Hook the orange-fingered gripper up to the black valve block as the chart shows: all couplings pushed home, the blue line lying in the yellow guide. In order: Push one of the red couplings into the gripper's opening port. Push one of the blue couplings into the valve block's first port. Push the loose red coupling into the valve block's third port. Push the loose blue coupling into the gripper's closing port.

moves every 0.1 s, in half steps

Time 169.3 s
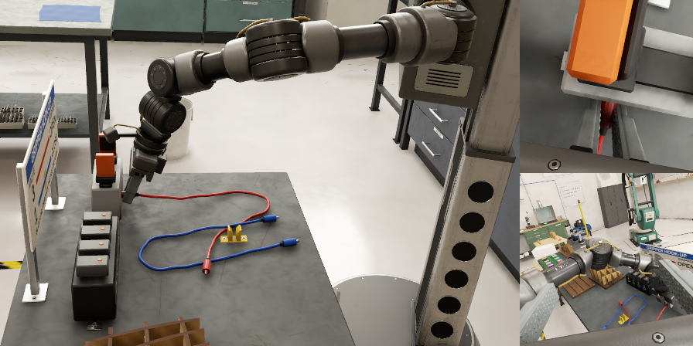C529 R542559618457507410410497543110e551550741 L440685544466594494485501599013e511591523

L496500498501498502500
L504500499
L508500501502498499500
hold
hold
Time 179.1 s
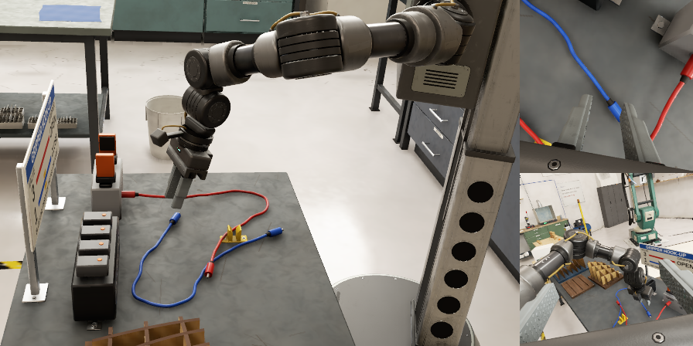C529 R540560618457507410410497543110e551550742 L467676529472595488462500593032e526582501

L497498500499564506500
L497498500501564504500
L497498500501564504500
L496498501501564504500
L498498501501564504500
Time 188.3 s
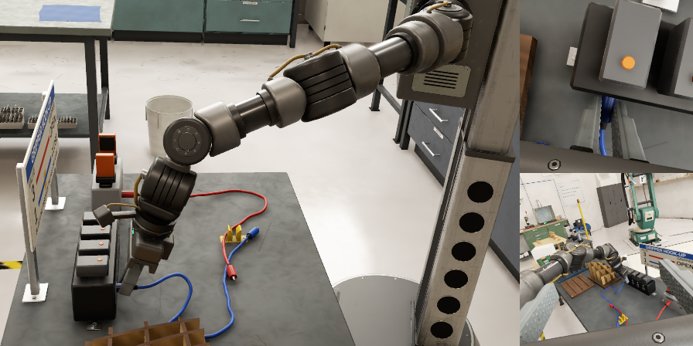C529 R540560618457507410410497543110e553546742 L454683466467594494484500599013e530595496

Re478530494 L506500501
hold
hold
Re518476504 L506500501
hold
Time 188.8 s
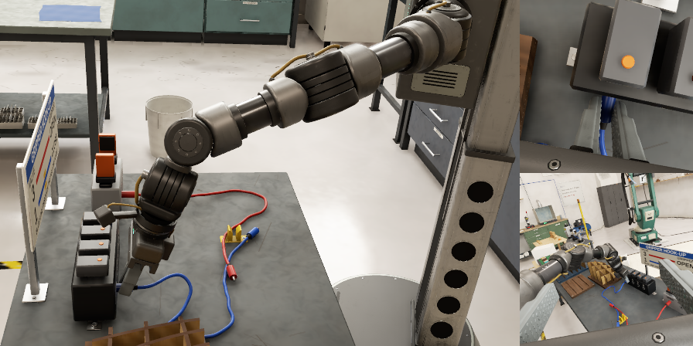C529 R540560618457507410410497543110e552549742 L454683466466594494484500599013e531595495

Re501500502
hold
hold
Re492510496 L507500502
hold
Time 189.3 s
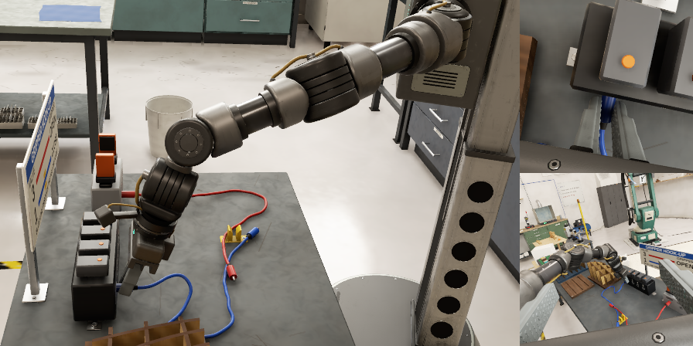C529 R540560618457507410410497543110e551549742 L454683466466594494484500599013e531595495

hold
hold
L503500500
L500500500502500499512
hold
hold
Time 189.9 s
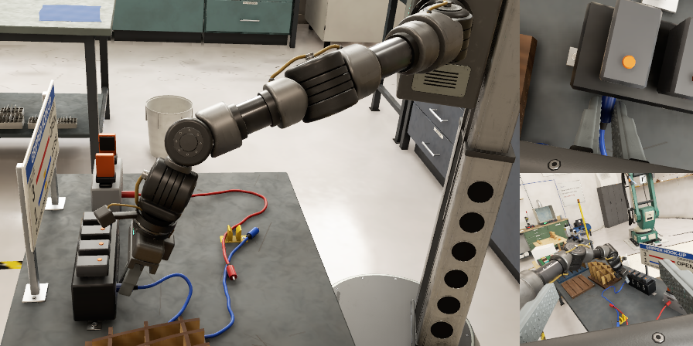C529 R540560618457507410410497543110e551550742 L454683466466594495484500599013e531595496

hold
L502496499500500500507
L511478502500496500500
L526458505500488500500
L542444513498472501500
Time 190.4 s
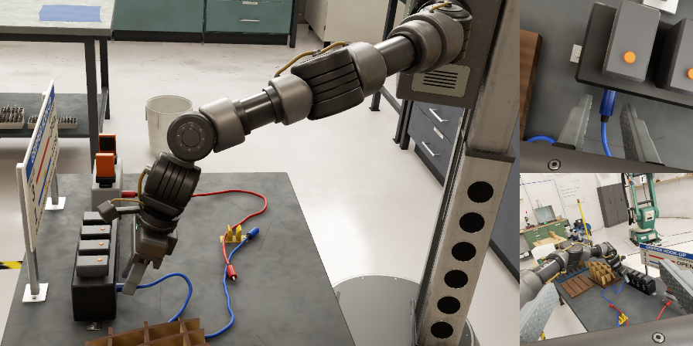C529 R540560618457507410410497543110e551550742 L456679466466594493480500598032e534592492

L552446523500458503500
L551464535498448504500
L543484538496444505500
L538498541496442505500
L538504541496442505500
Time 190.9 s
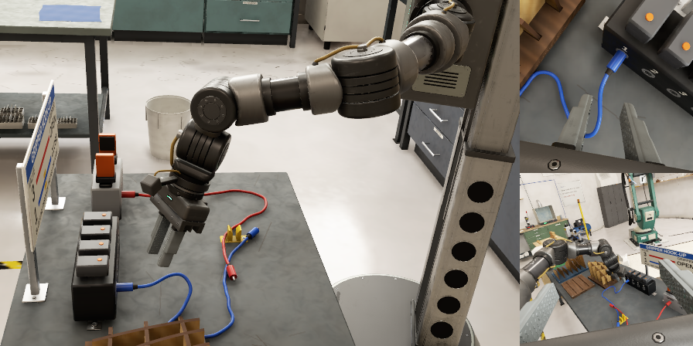C529 R540560618457507410410497543110e551550742 L468671475469592477440500580032e546587483

L541506542496442505500
L544504542495440504500
L544504542495440504500e462496526
L542506543494440502500e455494536
L542508543496442501500e448488541
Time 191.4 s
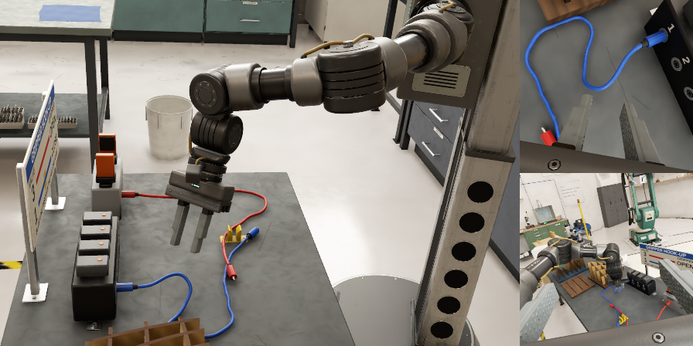C529 R540560618457507410410497543110e551550742 L478673485482590460408500540032e540587488

L543510545494442499500e444484549
L545510544494440499500e442482553
L546514545494440499500e441482558
L546516545494440499500e444476562
L544516542492444499500e450482560
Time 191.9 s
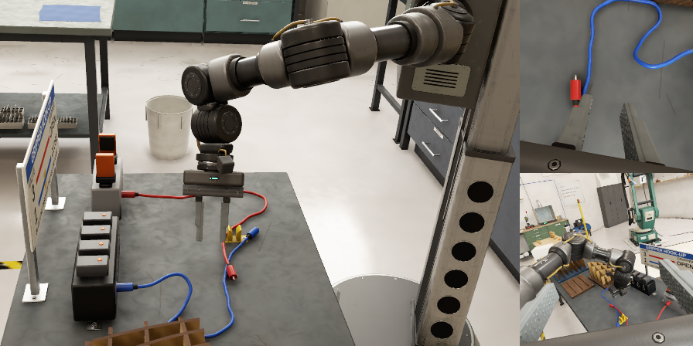C529 R540560618457507410410497543110e551550742 L490676497505587452400500490032e526582501

L536512535493452498500e461492549
L526512528496464498500e473500535
L515508516499480498500e488498517
hold
hold
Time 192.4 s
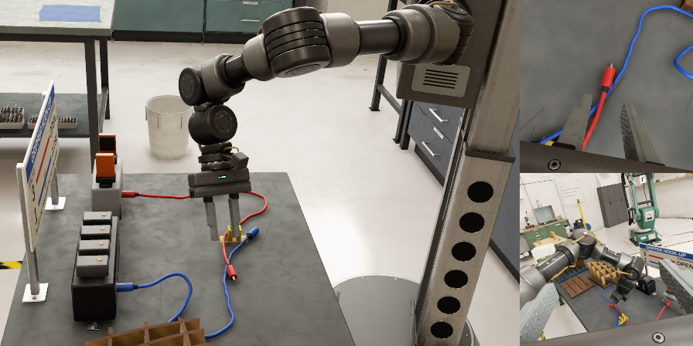C529 R540560618457507410410497543110e551550742 L496678503518586452407500465032e520581509

hold
hold
L508506484504502502495
L519512466510504503500
L530518443514506505500
L533522433516508505500
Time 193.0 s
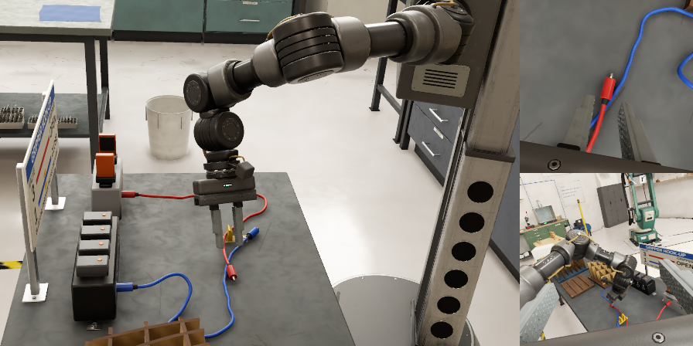C529 R540560618457507410410497543110e551550742 L499680496516588456406500467027e526582501

L534528435518508507500
L528532447516506505500
L518536464512504503500e547524460
L507536480508502504500e526526478
L501528492e510520490
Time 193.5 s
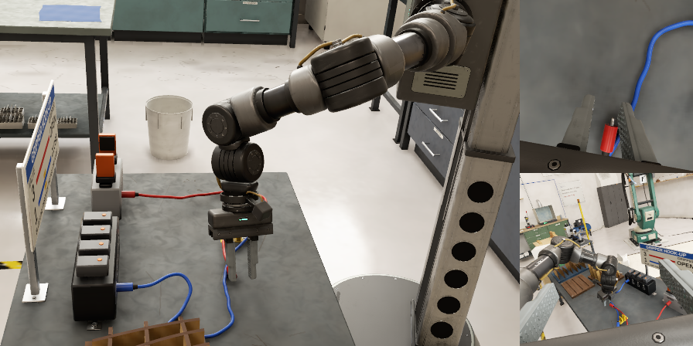C529 R540560618457507410410497543110e551550742 L505689485510594467404500471027e540587488

L499518498e502512496
Re499500498 L492508503e495512504
L485502504e489510508
L480500507e484506512
L481502514
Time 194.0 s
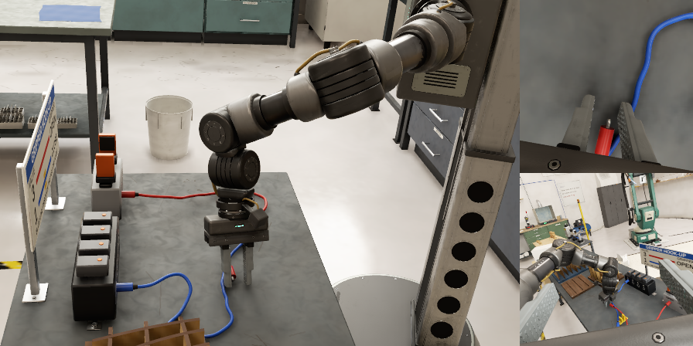C529 R540560618457507410410497543110e551550742 L503691484510594467404500471027e539589489

L487500522
L490500530
L494500532
L497500530
L499500518
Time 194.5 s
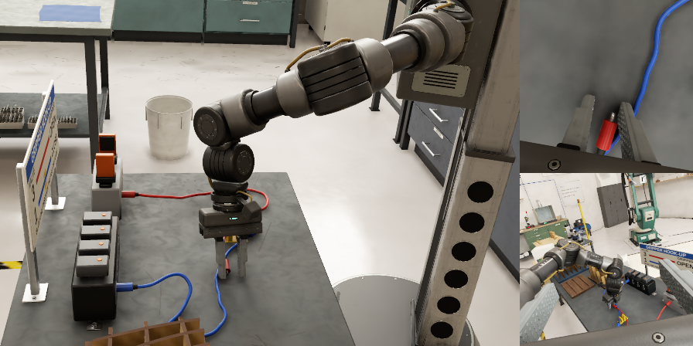C529 R540560618457507410410497543110e551550742 L500691491509594467404500471027e535590492

L500500507502500499500
L500500500
L500500500500500500473
hold
hold
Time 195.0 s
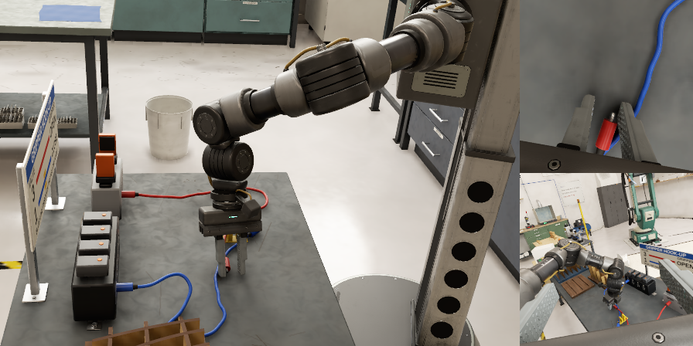C529 R540560618457507410410497543110e551550742 L500692492510594467404500471027e534590492

hold
hold
hold
hold
hold
L489480498500512500500
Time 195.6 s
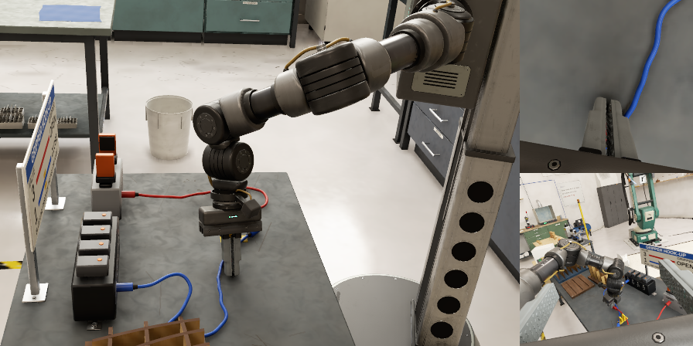C529 R540560618457507410410497543110e551550742 L500691492510594467404500472004e534590492

L476466498500526500500
L462468499500540500500
L450484500500552500500
L441494501500558500500
L441500501500558500500
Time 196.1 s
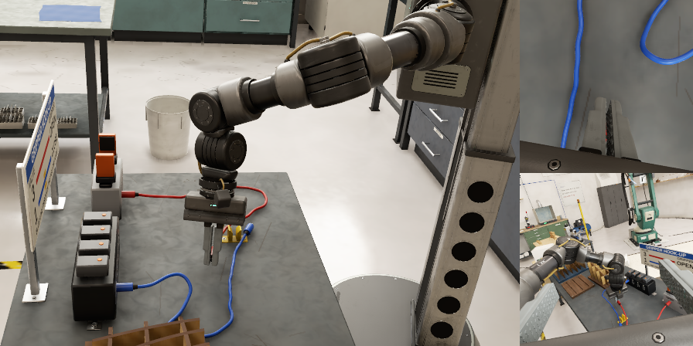C529 R540560618457507410410497543110e551550742 L488686492496594466401501513004e535587492

L443506500500556500500
L446512500501552502500
L456520501501542502500e503520498
L470528500501530502528e503528500
L486522498e503522498
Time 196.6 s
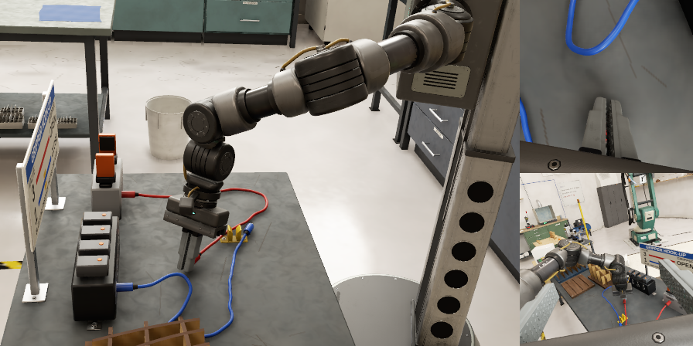C529 R540560618457507410410497543110e551550742 L477691492484594470412500548005e534591493

L494508499498504501500
hold
hold
hold
L501496502
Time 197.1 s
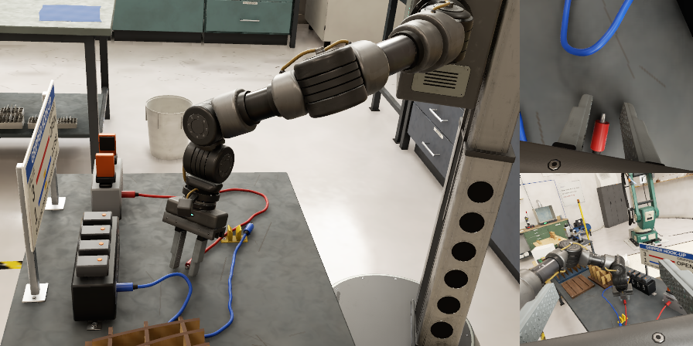C529 R540560618457507410410497543110e551550742 L476691492484594470412500548032e534592493

L505474506497500502500
L510450520494498505500
L524444549486492508500
L535450574480486510500
L533466575479486508500e449484548
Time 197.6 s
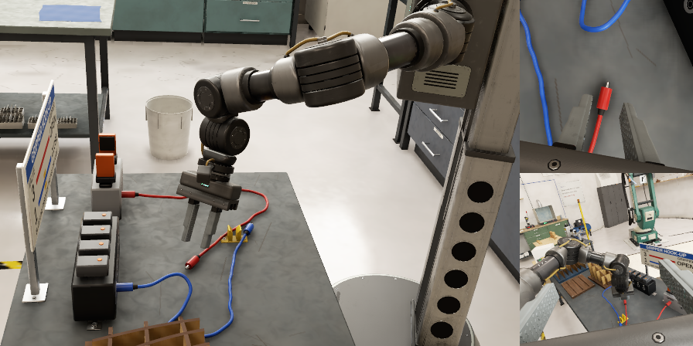C529 R540560618457507410410497543110e551550742 L482680503480589459410499543032e533588494

L524478559483488508500e446476555
L513490530490494503500
L506496511496498501500
hold
L502500499
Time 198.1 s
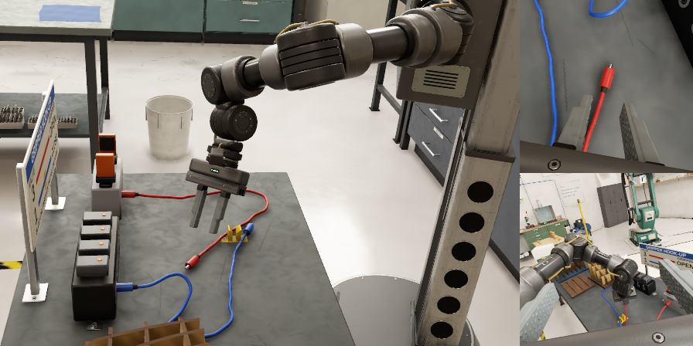C529 R540560618457507410410497543110e551550742 L484678508480586453408500539032e526585501

hold
L498508494503502498496
L493524480511504494500
L489538466518508491500
L487548455522510489500
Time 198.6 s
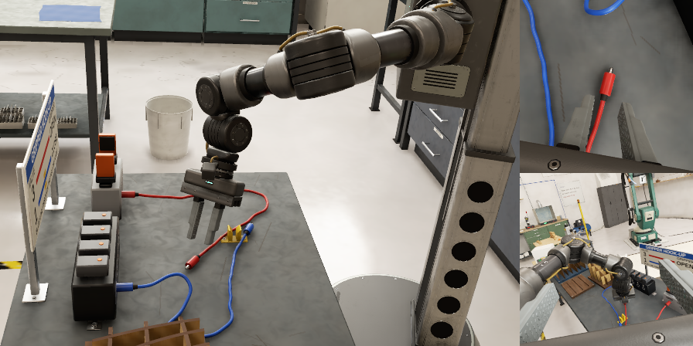C529 R540560618457507410410497543110e551550742 L482684504482590461410501543028e529587497

L486548458520510490500
L489542471514506495500
L492528486507504500500
L498514497503502500500
hold
